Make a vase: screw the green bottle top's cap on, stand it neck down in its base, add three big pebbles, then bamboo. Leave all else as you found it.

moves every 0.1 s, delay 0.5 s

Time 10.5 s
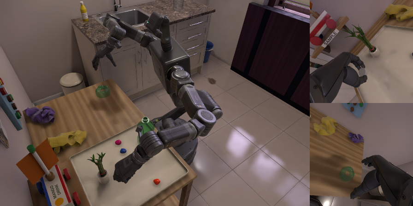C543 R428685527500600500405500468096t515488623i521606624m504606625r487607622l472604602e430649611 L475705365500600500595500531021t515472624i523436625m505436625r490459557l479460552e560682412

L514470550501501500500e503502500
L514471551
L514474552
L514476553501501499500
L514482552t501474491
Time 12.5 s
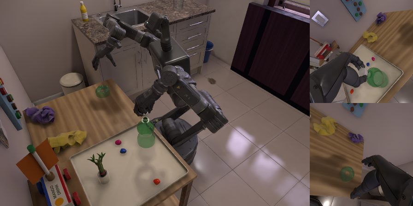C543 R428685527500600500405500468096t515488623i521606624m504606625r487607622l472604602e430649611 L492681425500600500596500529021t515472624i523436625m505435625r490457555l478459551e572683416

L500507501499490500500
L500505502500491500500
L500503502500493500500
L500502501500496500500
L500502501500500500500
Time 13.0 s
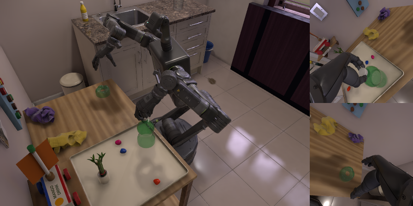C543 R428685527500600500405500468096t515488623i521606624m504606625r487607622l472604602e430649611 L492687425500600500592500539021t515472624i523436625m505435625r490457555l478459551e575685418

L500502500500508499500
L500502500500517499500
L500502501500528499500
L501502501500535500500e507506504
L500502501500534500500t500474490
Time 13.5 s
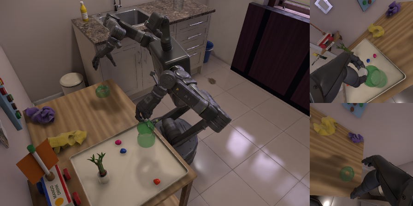C543 R428685528500600500405500468096t515488623i521606624m504606625r487607622l472604602e430649611 L492688425499600500588501548021t515472624i523437625m505436625r490457555l478459551e575685418

L500501500500527500500
L500495501500516500500
L500487501
L500481501500502500500
L500480502
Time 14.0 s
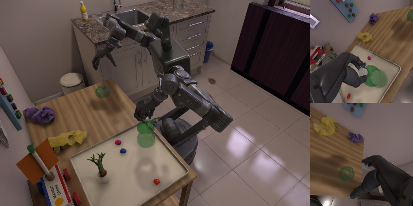C543 R428685528500600500405500468096t515488623i521606624m504606625r487607622l472604602e430649611 L492689425500600500600500507021t515472624i523437625m505436625r490457555l478459551e578686419

L500486502
hold
Lt503474491m501515493
hold
hold
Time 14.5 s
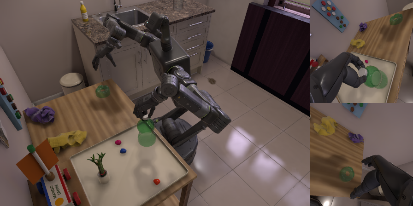C543 R428685527500600500405500468096t515488623i521606624m504606625r487607622l472604602e430649611 L492683425500600500600500493021t513472624i523437625m505435625r490457555l478459551e574685417

hold
hold
L500499501
L500500501
hold
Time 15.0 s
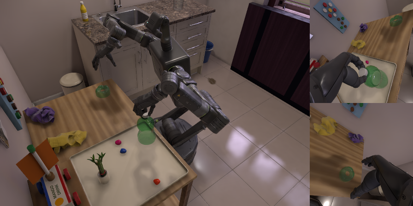C543 R428685527500600500405500468096t515488623i521606624m504606625r487607622l472604602e430649611 L492682425500600500600500493022t513473624i523437625m508435625r490457555l478459551e573685417

Lt504474491
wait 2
R496496502497505501500t500505501i500495501m500495500r500495500l500497502 L493497506500499500500
R492493502495512502500 L485495512501497501500
R489491503490522502500t500504501i500495501m500495500r500495500l500497502 L474493519504491503500
R490492503487529502500t500505501m500499500l500498501e509482498 L468492523507483505500
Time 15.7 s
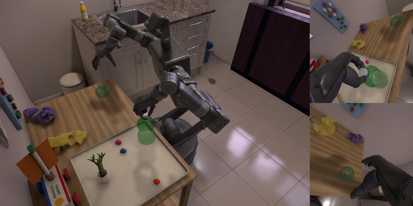C543 R428685527500600500405500468096t515488623i521606624m504606625r487607622l472604602e430649611 L492682425500600500600500493022t514473624i524437625m508435625r490457555l478459551e573685417

R490492503483535502500t500510502i500495501m500499500e511478498 L465492525510476506500
R491492503482537501500t500502500i500499500r500499500e514474497 L466492525512472507500
R491493503481536498500t500497499i500501499m500498500e511481495 L468492524514470506500
R491494503480536496500i500502499e512481497 L468493524515470506500
R491494503479535494500m500499500e508487498 L467492525516470504500t504473491i498513495m498514494
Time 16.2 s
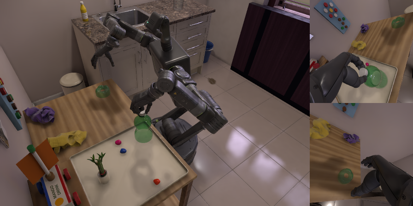C543 R425682528497600492401496487092t515493624i521600626m504601625r488601622l472601604e431647611 L485681430498600503600502500022t515473624i524437625m508436625r490457555l478459551e567682414

R491494503478534493500e504494498 L467492525517471503500
R491494502478533490500 L467492525518471502500e454483498
R490495502477533489500 L467493524519471501500e455483500
R490495501476532487500 L466492524520472500500e454480504
R491496501475530486500 L467493524521473499500
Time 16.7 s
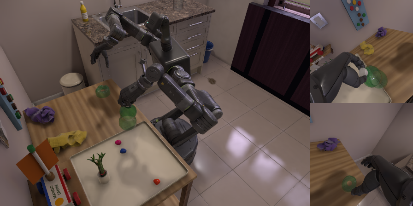C543 R419679527487593466412504547089t515495624i521599625m504599625r488600622l472600605e437637610 L468677442482596520588506547022t515473624i524437625m508436625r490457555l478459551e552677411

R491496500474528483500 L467493525522474498500
R490496500474527482500 L468493525523474497500
R490496500474525481500 L467493524524475496500
R490497499474523480500 L467493524524476495500
R491498498472522479500 L467493524525478494500t501473491
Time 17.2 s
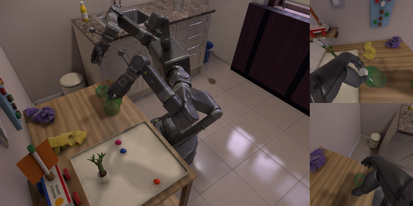C543 R414677527477579443452541577090t515494624i521599625m504599625r488600622l472600605e435639611 L451674454468587537557487581021t516473624i524437625m506436625r490457555l478459551e529668411

R490499498472520477500 L467493525526479494500
R491500497471518476500 L467493525527480493500
R491500496471516476500 L467493524526481493500
R491501495472514476500 L466494525523484493500e471496518
R491502494474511477500 L467493525519488494500
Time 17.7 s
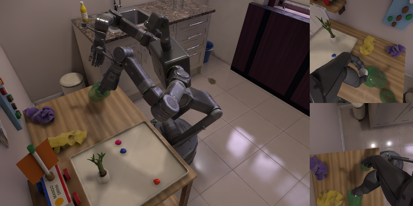C543 R409675525469558424503580560090t515494624i521599625m504599625r488600622l472600605e432648619 L434671466454572552519451585021t516473624i524437625m506436625r490457555l478459551e509663418

R492503493480507482500 L473493521513493496500
R493503492486504488500 L480494515507496499500
R497502494493502494500 L490497507
hold
hold
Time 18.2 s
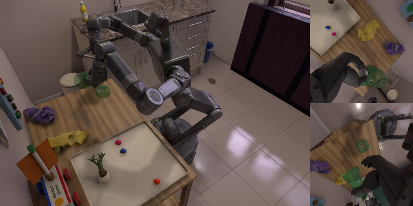C543 R404674522464532412549586511090t515494624i521599625m504599625r488600622l472600605e430663629 L417668478444554563488420559022t516473624i524437625m506436625r490457555l478459551e494661427

L502498500
hold
R500499500
hold
L502499500
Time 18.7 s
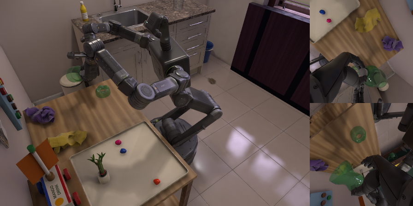C543 R401675520463523410562578494090t515494624i521599625m504599625r488600622l472600605e430668631 L409666483442550565483415550022t516473624i524437625m506436625r490457555l478459551e489660430

hold
L502499499
hold
hold
hold
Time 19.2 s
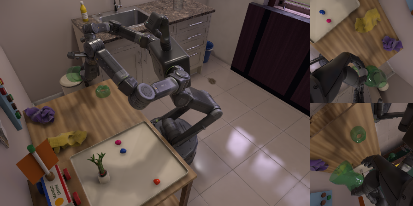C543 R401675520463523410562578494090t515494624i521599625m504599625r488600622l472600605e430668631 L409666483442550565483415550022t516473624i524437625m506436625r490457555l478459551e489660430

R497502494499500500500t500504501i500497501m500499500r500498500l500499501
R493505487t500508501i500495501m500498500l500498501 Lt501473490i498512496
R488509479t500503500i500498500m500499500l500499500
R486511475500501499500t500505501i500497500m500498500l500499500 L501499500
R485511475t500496499i500502499m500499500
R486510477i500502500
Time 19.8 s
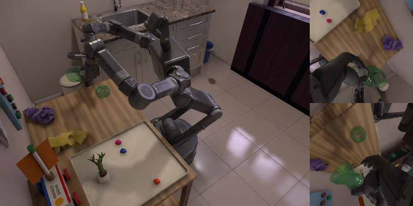C543 R401675519463522410562578494089t515495624i521598625m504599625r488599622l472600605e430668630 L409666483442550565483415551022t516473624i524437625m506436625r490457555l478459551e489660430

R488508482t500496499
R491506486i500501500
R495503492
hold
hold
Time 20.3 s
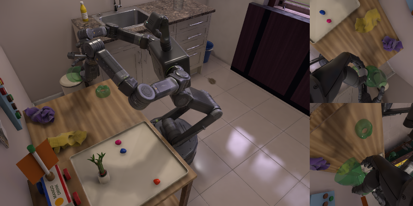C543 R393681508462522410563578493084t515498624i521596625m504597625r488598622l473594607e425670620 L409666483442550565483415550021t515473624i523437625m506436625r490457555l478459551e489660430

R501498501t500504500i500497500m500497500r500497500l500496502
Rt500506500i500495500m500495500r500495500l500494502
Rt500506500i500495500m500495500r500495500
Rt500506500i500495500m500495500r500495500l500495500
Rt500506500i500495500m500495500r500495500l499500500
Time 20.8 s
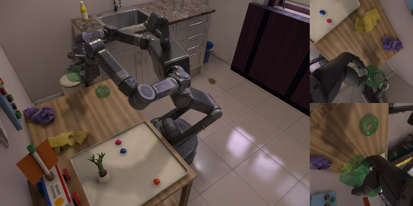C543 R391683504462522410562578493086t515496624i521597625m504597625r488598622l473594607e424670615 L409666483442550565483415550021t515473624i523437625m506436625r490457555l478459551e489660430

Rt500501500i500495500m500495500r500495500
Ri500501500m500495500r500499500l500500501
Ri500501500m500495500
Rt500501500m500495500
Rt500506501i500497501m500499500l500501500
R501499501499500500500t500511501i500494501r500499500
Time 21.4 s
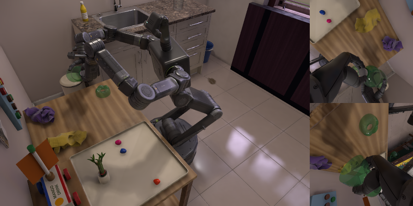C543 R391683504462522410562578493071t515503624i521590625m504589625r488590622l472589609e424670615 L409666483442550565483415550021t515473624i523437625m506436625r490457555l478459551e489660430

Rt501516500i500492500m500498499r500498500
Rm500496499
Rr500497500
Rt500512500i500493500m500495500
Rt500511500r500497500
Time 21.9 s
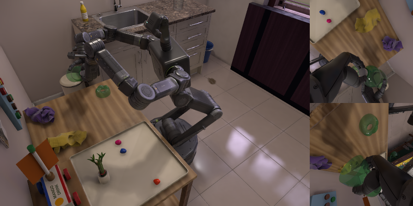C543 R391683504462522410562578493069t515504624i521589626m504586625r488590622l473590609e424670615 L409666483442550565483415550021t515473624i523437625m506436625r490457555l478459551e489660430

hold
hold
hold
Rt501513499i500492500m500494499r500497500
R502498501
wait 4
Re500501500 Le505490500
Le512481499
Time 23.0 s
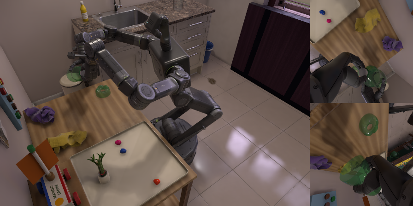C543 R391682504462522410562578493064t515507624i521587625m504584625r488589621l473589609e424671616 L409666483442550565483415550021t515473624i523437625m506436625r490457555l478459551e489660430

Le516473500
Le515473502
Le514473504
L501500501500500499500e513475506
L501499500e513475507
Le512475509
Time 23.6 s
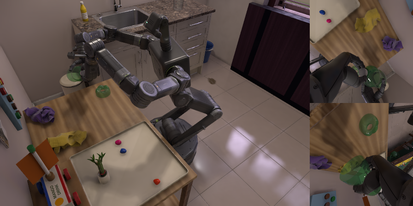C543 R391682504462522410562578493063t515507624i521587625m504584625r488589621l473589609e424671616 L409666483442550565483415550021t515473624i523437625m506436625r490457555l478459551e493654430

Le512475510
Le512475512
R501498501 Le511476513
L501499501498502502500e511479513
L501499500492507509500
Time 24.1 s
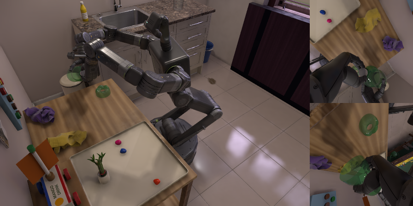C543 R391682504462522410562578493063t515507624i521587625m504584625r488589621l473589609e424670616 L409666483442550565483415550021t515473624i523437625m506436625r490457555l478459551e500641432

L501499500485514518500e516495496
R501498500 L501499499477523528500e518507483
L501499500471529535500
L501499500469531539500
L500499500468532540500
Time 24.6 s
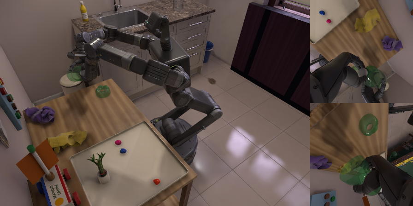C543 R391682504462522410562578493063t515508624i521587625m504584625r488589621l473589609e424671616 L409666483443550565488417554021t515473624i523437625m506436625r490457555l478459551e506631437

L500498501468532540500
L500498501468532540500
L501498501468533540500
L501499501468533540500e507534481
L501499501468533540500
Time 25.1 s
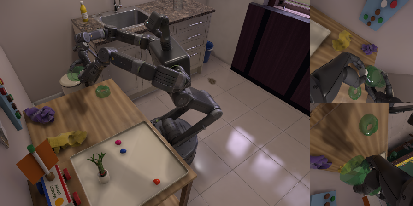C543 R391682504462522410562578493063t515508624i521586625m504584625r488589621l473589609e424670616 L409666483445549568556460573021t515473624i523437625m506436625r490457555l478459551e517637427

L501499501468532540500
L501499501468532540500e489525493
L501499501468533540500
L501500501468533539500
L500500501468533539500
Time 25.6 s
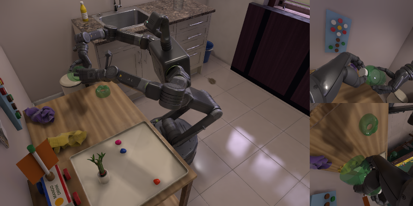C543 R391682504462522410562578493062t515508624i521586625m504584625r488588621l473589609e424670616 L409665483450551570585542530022t515473624i523437625m506436625r490457555l478459551e522652418

L500499501468533539500
L501499502468533539500e462495518
L502499502468533539500
L502499502468533539500
L502499502468532539500
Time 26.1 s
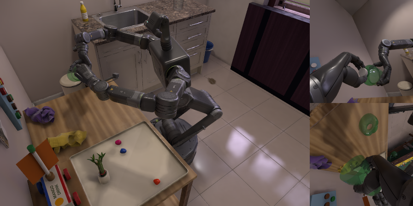C543 R391682504462522410562578493062t515508624i521586625m504584625r488588621l473589609e424670616 L409665483451556567535583457022t515473624i523437625m506436625r490457555l478459551e513660417

L503500502467532539500
L503500501467532539500e476479529
L502499501467532538500
L502499501467532539500
L502499501467532539500
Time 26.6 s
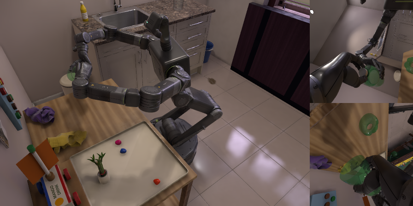C543 R391682504462522410562578492062t515508624i521586625m504584625r488588621l473589609e424670616 L409666483448557564453543423022t515473624i523437625m506436624r490457555l478459551e495657427

L502500500467532539500
L501500500467532539500e513479504
L501499500467532540500
L501499499467532540500
L501500499468532539500
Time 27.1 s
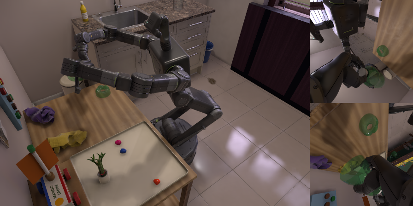C543 R391682504462522410562578493062t514508624i521586625m504584625r488588621l473589609e424670616 L409666484444555562417461460022t515473624i523437625m506436624r490457555l478459551e488647438

L501500499467532539500e527495485
Rt503511500r500497500 L501499499467532539500
L501499500467532540500
L500499500468532540500
L500499500468532540500e526517477
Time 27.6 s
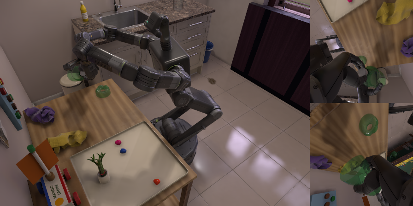C543 R391682504462522410562578493062t514508624i521586625m504584625r488588621l473589609e424670616 L409666484442551564460414532021t515473624i523437625m506436624r490457555l478459551e497640436

L501499499468532540500
L501499500468532539500
L501499500468532539500e519529479
L501499500469532539500
L501499501469533540500
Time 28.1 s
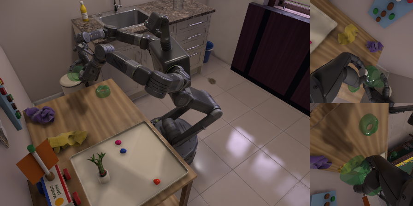C543 R391682504462522410562578493062t515508624i521586625m504584625r488588621l473589609e424670616 L409666484444549567543447573021t515473624i523437625m506436624r490457555l478459551e510643426

L501500501469533540500
L500500500469532540500
L500499500469532540500e495488506
L501498501469532539500
L502500501469532537500t500473491i498513496m500514494
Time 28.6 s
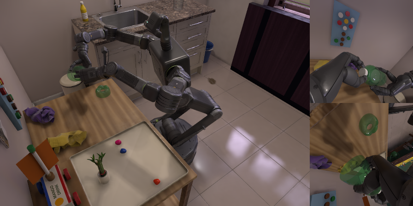C543 R391682504462522410562578493062t515508624i521586625m504584625r488588621l473589609e424670616 L409666484449551570586528543022t515473624i523437625m506436625r490457555l478459551e519656417

L502500501474527532500
L501501500480521524500
L501500500489512513500t495473490i498514495
Rt504511500i499494500r500497500 L501499500495505505500
L502499501
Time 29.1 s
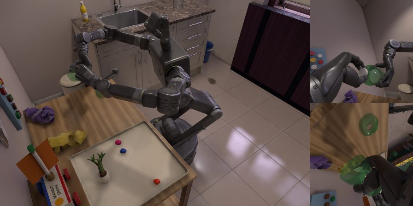C543 R391682504462522410562578492061t515509624i521586625m504583625r488588621l473589609e424671616 L409665484451555568551581471022t518473624i523436625m506436624r490457555l478459551e516654418

Lt492473490i498515495
Lt494474491i498514496m500512495
Lt495487497i499507498m500506498
L501499500t500501500i501500500m501500500
Li500499500m500499500
